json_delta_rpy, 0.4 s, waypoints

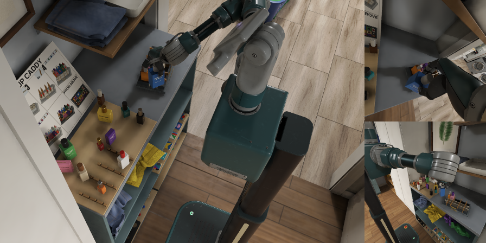R 422 -320 177, 0 0 -100, 78 -63 0, 33, tips 15 22 124, 24 70 125, 6 71 125, -10 42 56, -22 42 51. Base. Camera 42 571 1321, 15 -52 -84, -93 -36 6

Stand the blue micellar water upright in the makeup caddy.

{"arm": {"position": {"x": -4.8, "y": -81.8, "z": 27.5}, "rotation": {"roll": 0.0, "pitch": -0.3, "yaw": 17.9}, "grip": 0.19, "thumb": {"thumb_x": 1.1, "thumb_y": 14.3, "thumb_z": -3.7}, "index": {"index_x": -0.9, "index_y": -7.6, "index_z": -1.8}, "middle": {"middle_x": -0.2, "middle_y": -6.5, "middle_z": -1.9}, "ring": {"ring_x": -0.1, "ring_y": 0.3, "ring_z": -0.1}, "little": {"little_x": 0.4, "little_y": 0.0, "little_z": -0.2}}, "base": {"forward": 0.0, "left": 0.2, "turn_left": 0.0}}
